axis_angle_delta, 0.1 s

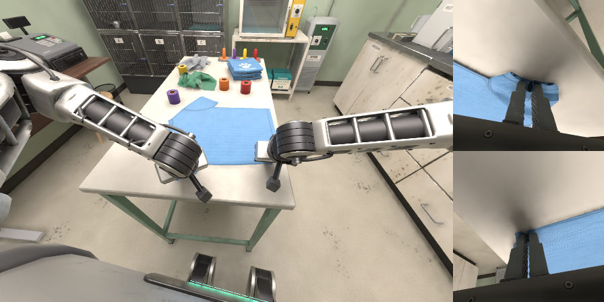R 437 -57 857, 48 6 -87, -12 99 0, 5. L 341 188 857, 39 30 -87, -62 79 0, 11. Base. Head 11 49. Camera 116 15 1236, 65 13 -75, 20 -98 0

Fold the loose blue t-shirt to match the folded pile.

right position: 0.0 0.0 -0.2; rotation: -0.20 0.97 -0.13 0.3; gripper: 0.4
left position: 0.0 0.1 -0.2; rotation: -0.30 0.95 0.02 0.6; gripper: 0.6
base: 0.0 0.0 0.0
